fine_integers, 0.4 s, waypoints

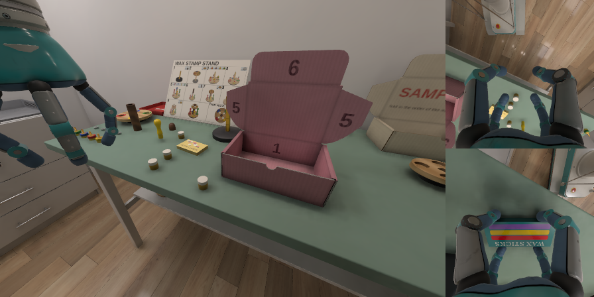R 179 -536 865, 0 1 -100, 72 69 0, 79, tips 0 -48 123, 44 0 123, 0 45 123, -45 0 123. L 353 188 1006, -5 -3 -100, -70 71 1, 60, tips 0 36 123, 36 0 123, 0 -37 123, -37 0 123. Base. Head -3 30. Camera 166 -5 1105, 86 -5 -50, -5 -100 0
17865,-53621,86485,-12309,-28855,-112,7950,0,-4823,12311,4398,0,12293,0,4466,12310,-4474,0,12293,35295,18844,100571,11767,-28542,149,5952,0,3627,12306,3639,0,12291,0,-3664,12295,-3653,0,12324,0,0,0,-535,5240

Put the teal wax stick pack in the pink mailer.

17859,-53621,86484,-12309,-28854,-112,7205,0,-4207,12311,4267,0,12311,0,4380,12314,-3957,0,12299,35273,18846,100579,11766,-28539,149,5926,0,3623,12309,3652,0,12280,0,-3698,12287,-3586,0,12361,3,-3,7,-531,5235
